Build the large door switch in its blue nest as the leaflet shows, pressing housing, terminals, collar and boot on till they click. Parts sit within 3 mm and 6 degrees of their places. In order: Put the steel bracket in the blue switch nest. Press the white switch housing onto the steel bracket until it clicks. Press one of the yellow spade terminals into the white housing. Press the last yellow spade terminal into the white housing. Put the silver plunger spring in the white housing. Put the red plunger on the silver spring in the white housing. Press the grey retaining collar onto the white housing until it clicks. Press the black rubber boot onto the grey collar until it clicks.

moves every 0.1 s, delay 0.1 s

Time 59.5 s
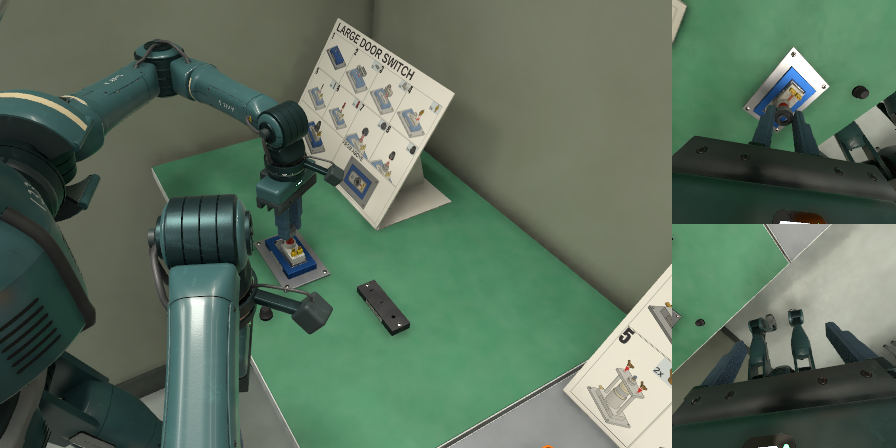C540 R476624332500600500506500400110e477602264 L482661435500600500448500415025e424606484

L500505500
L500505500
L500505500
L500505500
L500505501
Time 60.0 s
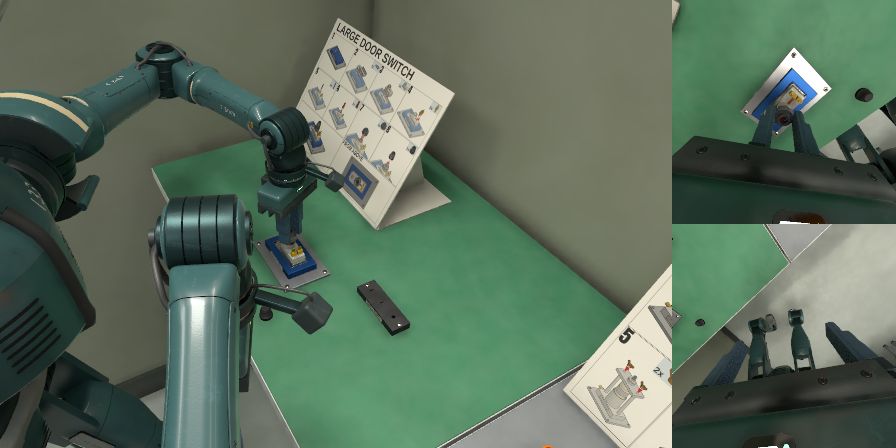C540 R476624332500600500506500400110e477602264 L482664435500600500448500415025e424607483

L500505501
L500505500
L500505499
L500505500
L500505500
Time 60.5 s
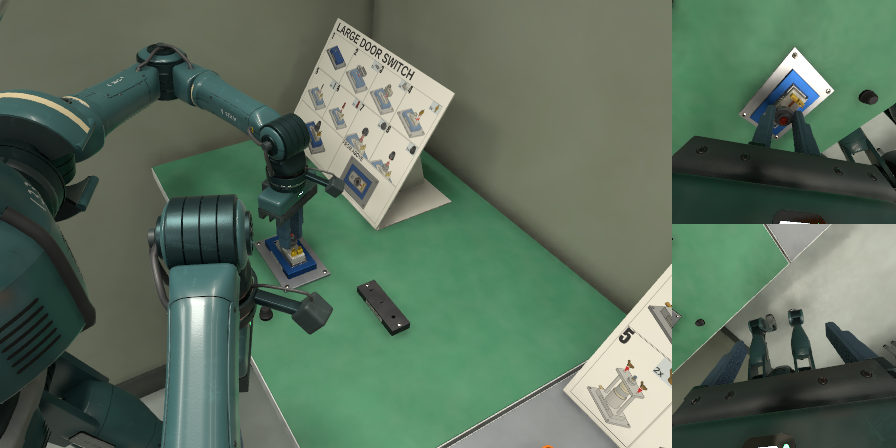C540 R476624332500600500506500400110e477602264 L482667436500600500448500415025e424608483

L500505500
L500505500
L500505500
hold
hold
L500502500500500500517
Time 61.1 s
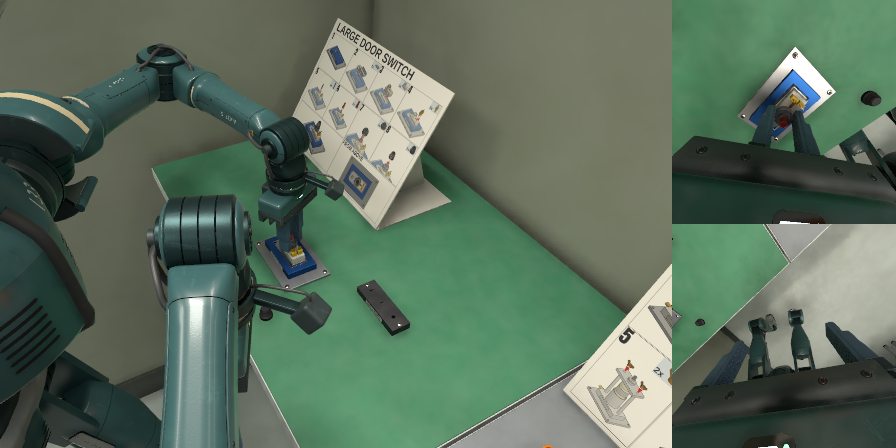C540 R476624331500600500506500400110e477602264 L482668435500600499448500415025e424608483

L500500501
L500499501
L499496500
L500487499
L500478497
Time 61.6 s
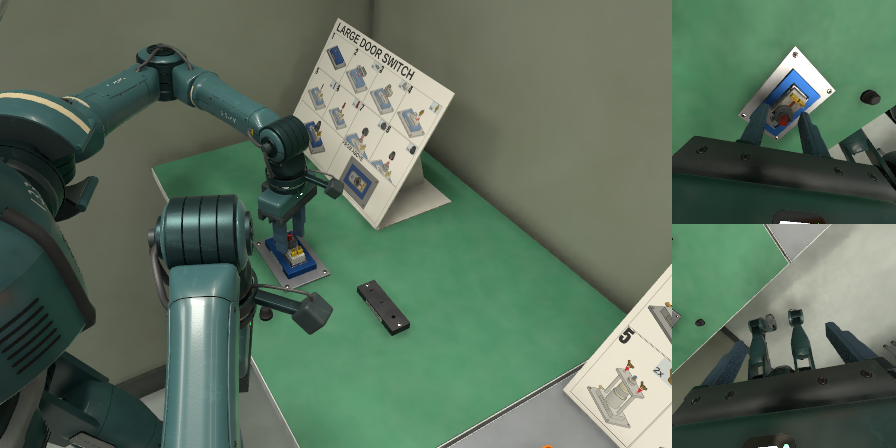C540 R476624332500600500506500400110e477602264 L482666436500600500448500415042e424607483

L497476485
L493480472
L489489462e521497492
L488498458e525498490
L489503456
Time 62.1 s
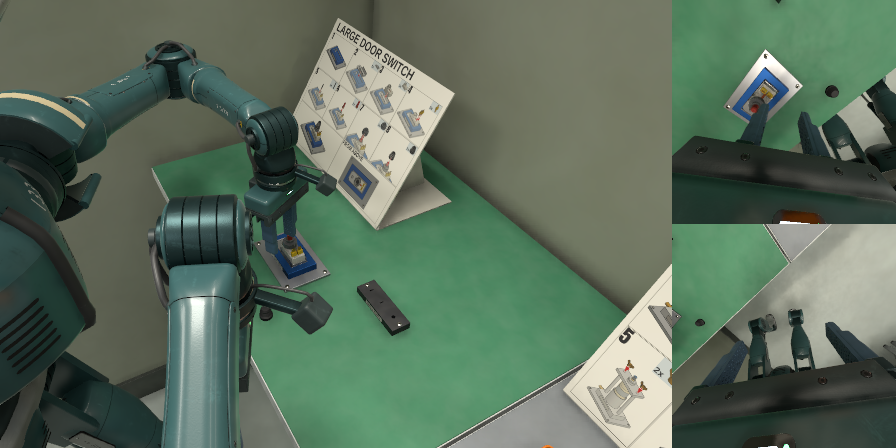C540 R476624332500600500506500400110e477602264 L477657420500600500448500415042e432605480

L489506456
L490514461
L492522469
L496523482
L499518493
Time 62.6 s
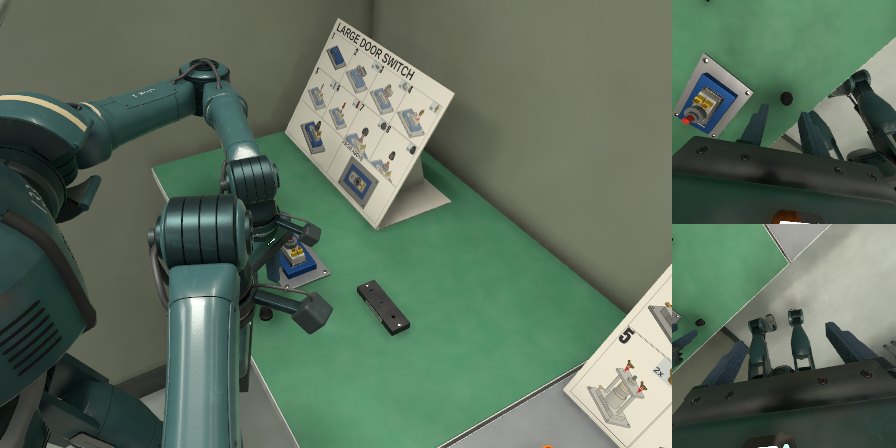C540 R476624332500600500506500400110e477602264 L473666402500600500448500415042e445611472

L500510499
hold
hold
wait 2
L501508501
L502515502
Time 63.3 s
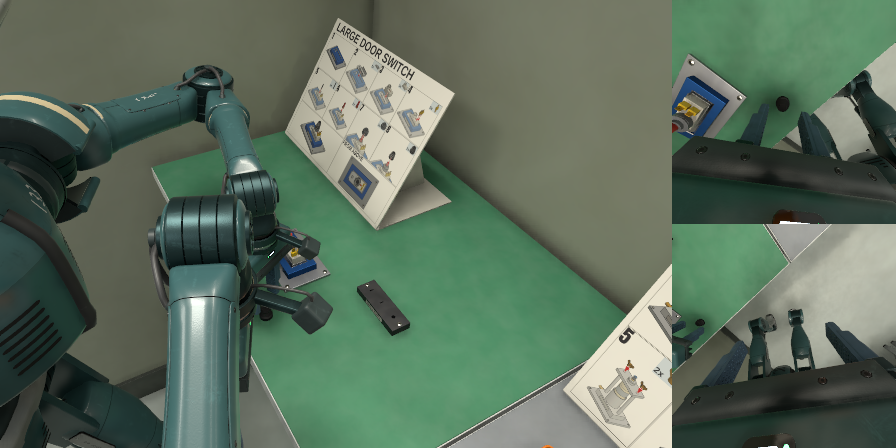C540 R476624332500600500506500400110e477602264 L473668401500600500448500415042e445612472

L501516502
L500514501
L500513500
L500511500
hold
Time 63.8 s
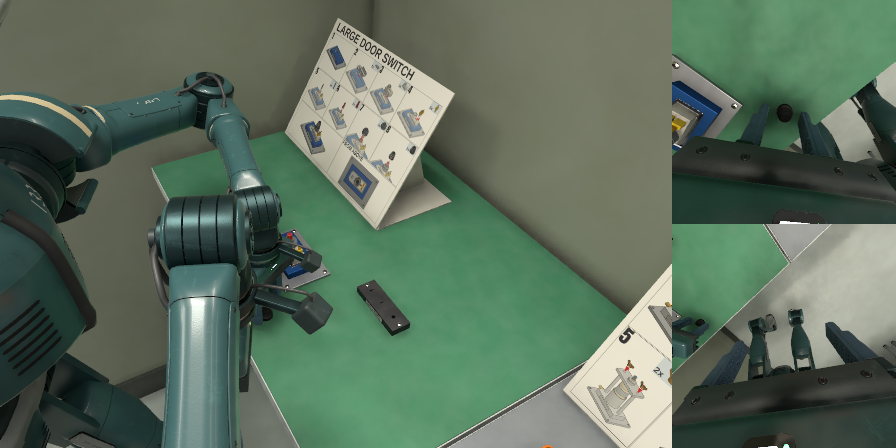C540 R476624332500600500506500400110e477602264 L473677402500600500448500415042e445616472

L500502500
hold
hold
hold
L500500500500500500469
hold
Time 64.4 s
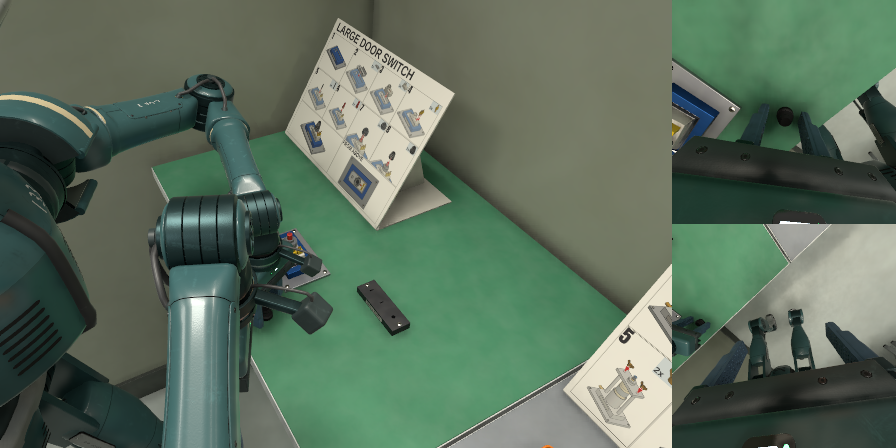C540 R476624332500600500506500400110e477602264 L473678402500600500448500415042e445616472

hold
hold
hold
hold
L500493500
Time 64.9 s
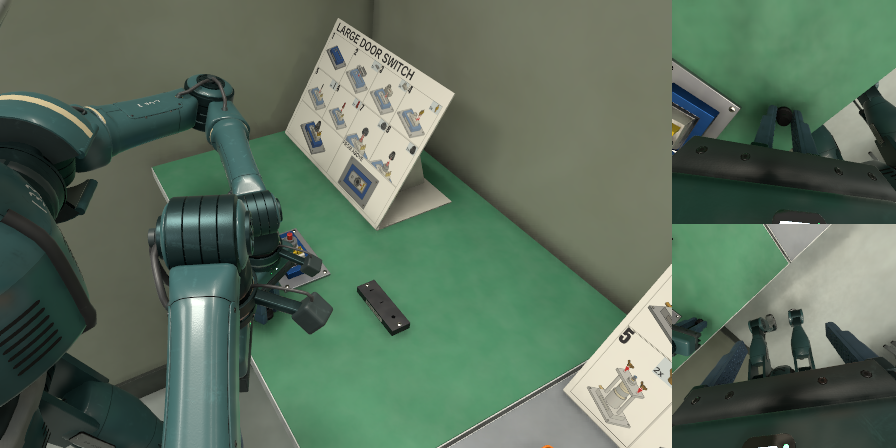C540 R476624332500600500506500400110e477602264 L473678402500600500448500415021e445616471

L500482501
L500471504
L502464510
L505464520e488479510
L508471531
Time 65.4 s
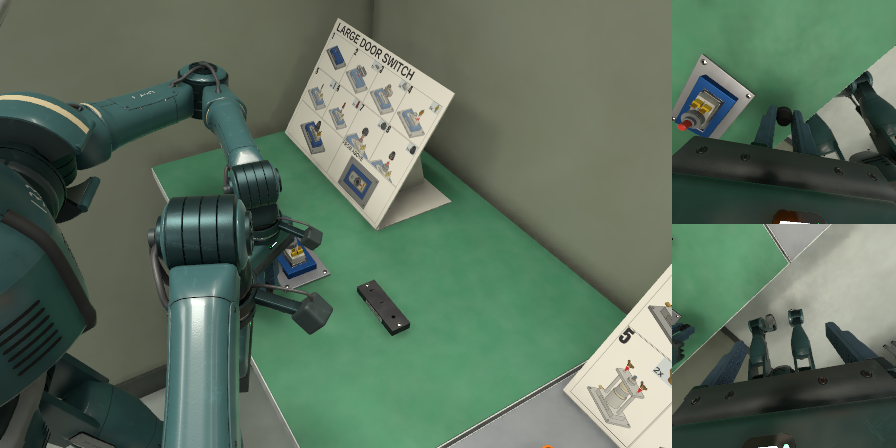C540 R476624332500600500506500400110e477602264 L474662407500600500448500415021e441609475

L509480538
L509489542
L509495544
L509500543
L508505534
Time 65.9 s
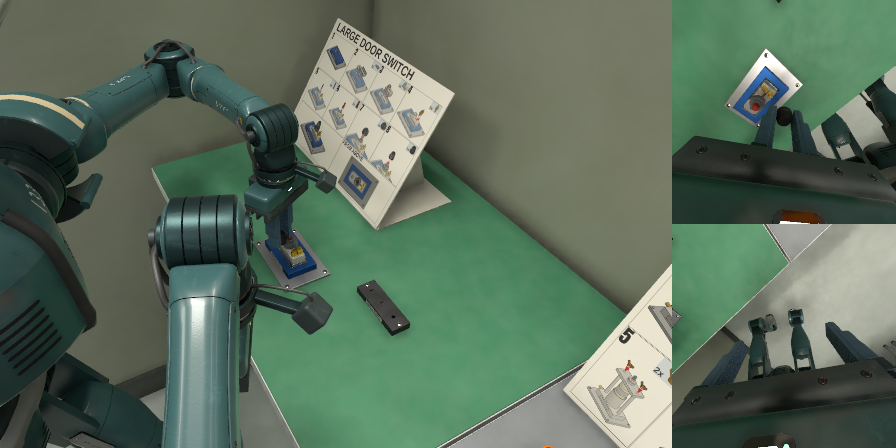C540 R476624332500600500506500400110e477602264 L479656427500600499448499415021e429605482

L505509522
L503508512
L502505505
L501503501
L500502500
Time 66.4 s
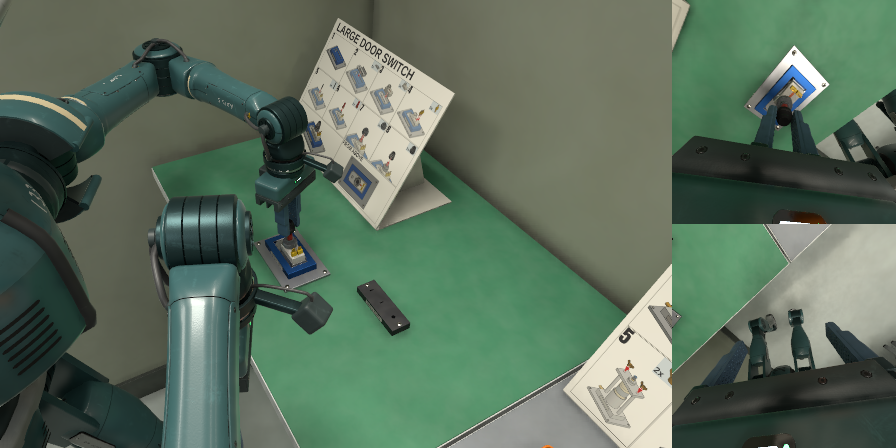C540 R476624332500600500506500400110e477602264 L481660436500600499448500415021e423606484

hold
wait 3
L501501499
L501504498
L501505499
L500505500
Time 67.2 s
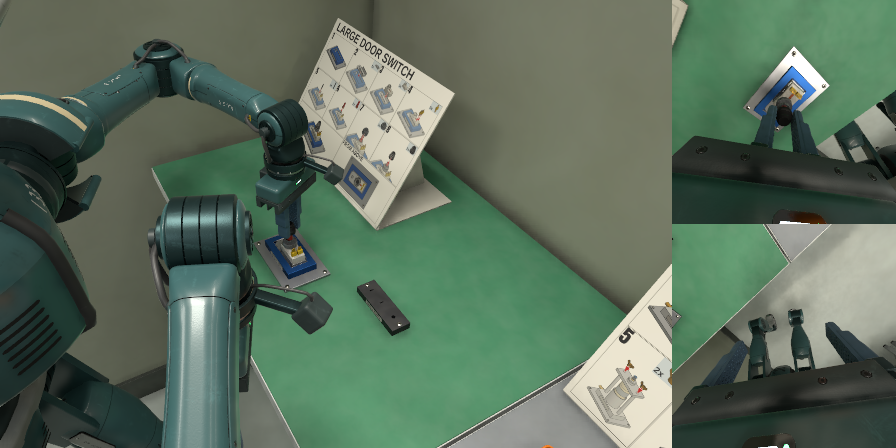C540 R476624332500600500506500400110e477602264 L481661436500600500448500415021e423606484

L500505500
L500506500
L500506500
L500506500
L500506500
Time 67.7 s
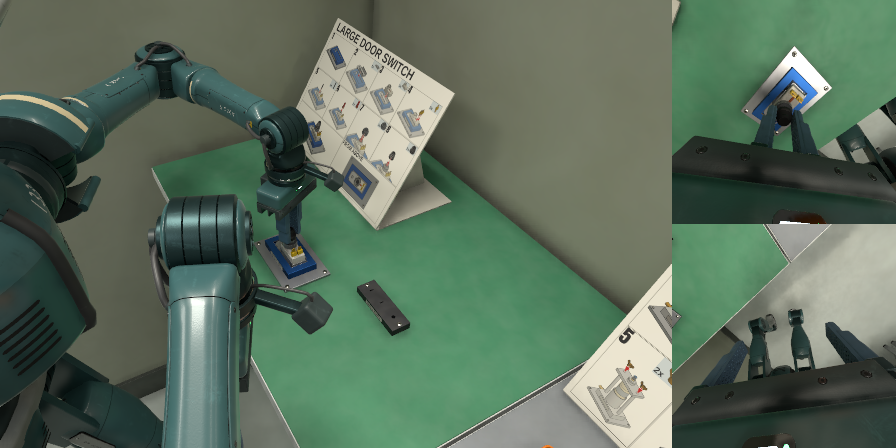C540 R476624332500600500506500400110e477602264 L481664436500600499448500415021e423607484

L500505500
L501505500
L501506499
L501506500
hold
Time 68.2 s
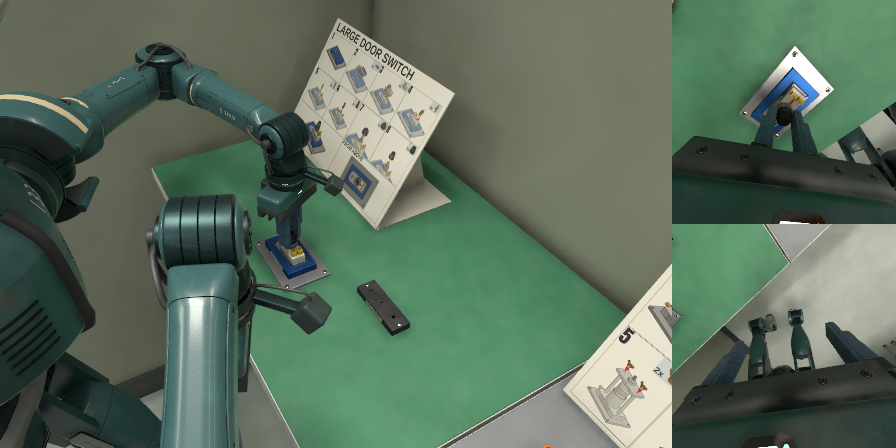C540 R476624331500600500506500400110e477602264 L481666436500600500448500415021e424607483

L500506500
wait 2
L500504499500500500514
L500501499500500500509
L500498499
L500496500
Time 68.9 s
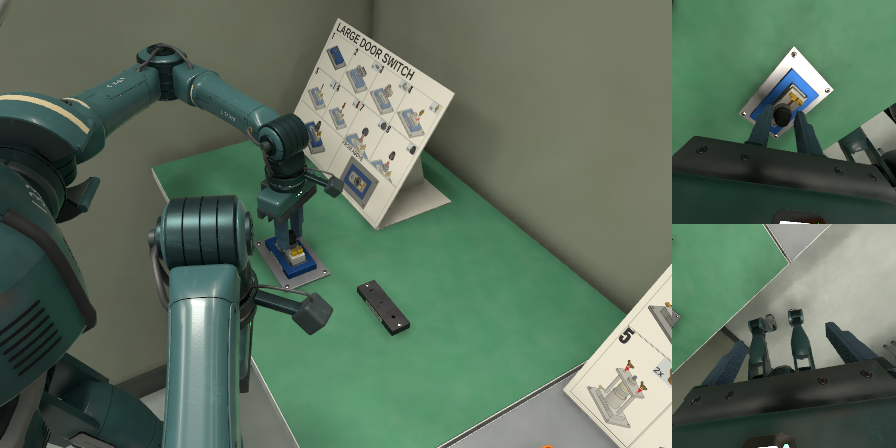C540 R476624331500600500506500400110e477602264 L481666435500600500448500415030e424608483

L500487501
L500476501
L499464499
L495456497e502486500
L485461492
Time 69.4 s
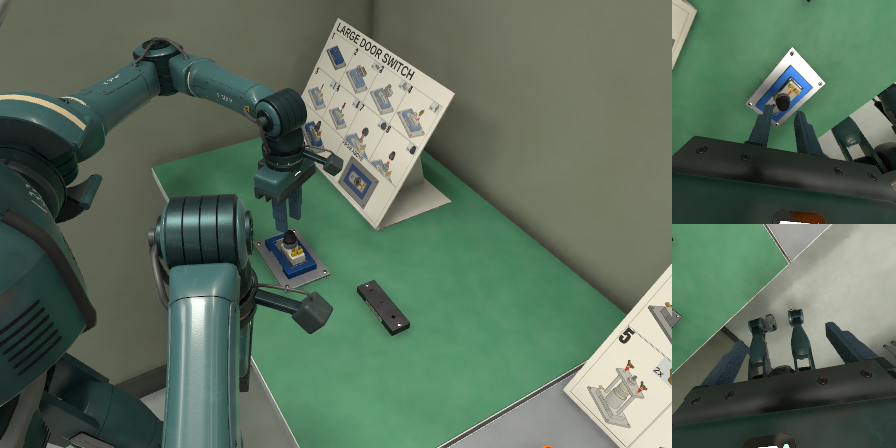C540 R476624332500600500506500400110e477602264 L481651435500600500448500415030e423603484

L474470487
L466483483
L463494482
L470500485
L481501490
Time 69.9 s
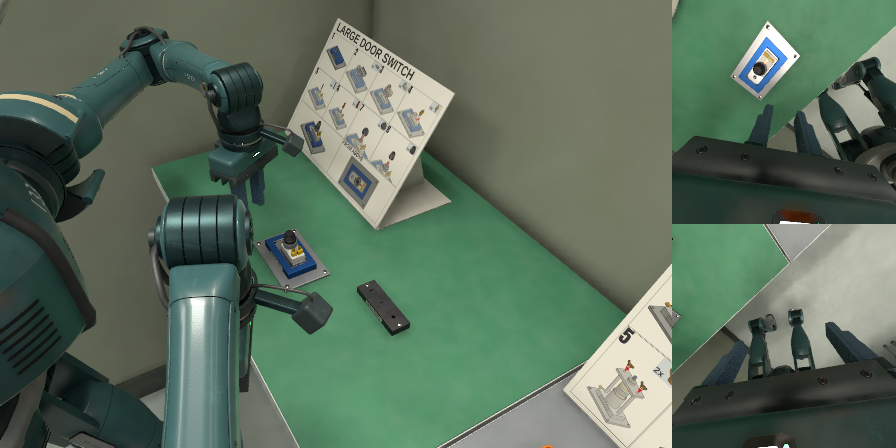C540 R476624332500600500506500400110e477602264 L464642427501600500448501415030e418601485

L490501494
L497501498
hold
hold
hold
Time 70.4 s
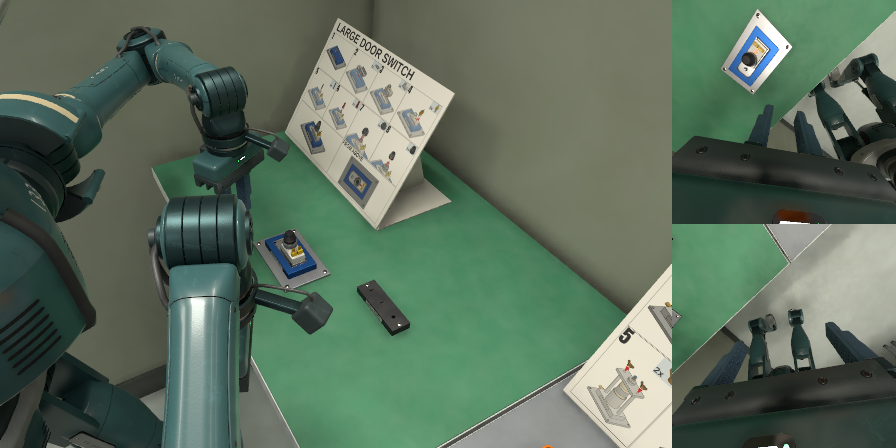C540 R476624332500600500506500400110e477602264 L461642425500600500448500415030e418601485

hold
hold
hold
hold
hold
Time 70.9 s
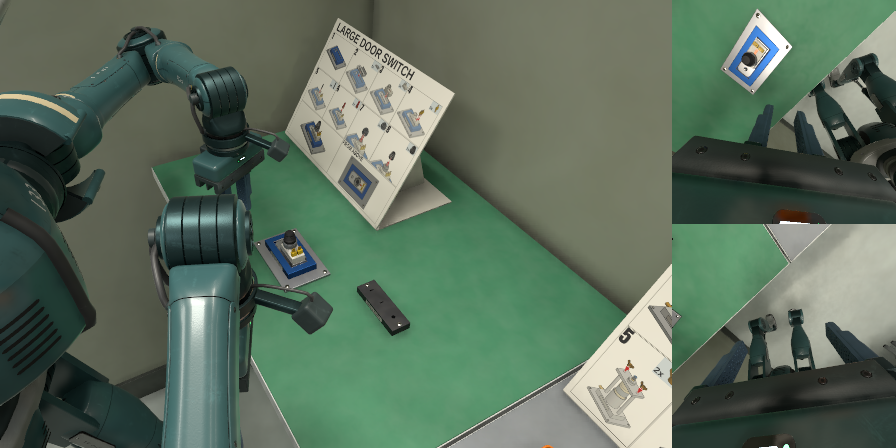C540 R476624332500600500506500400110e477602264 L461642425500600500448500415030e418601485

hold
hold
hold
hold
hold
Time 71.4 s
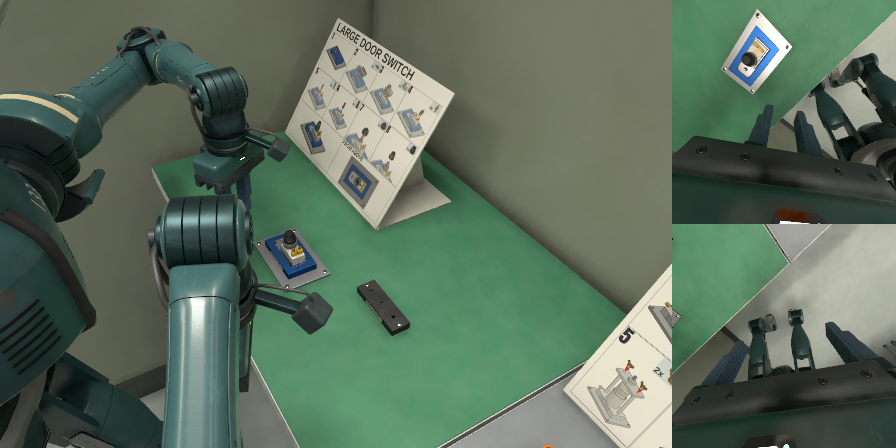C540 R476624332500600500506500400110e477602264 L461642425500600500448500415030e418601485

done
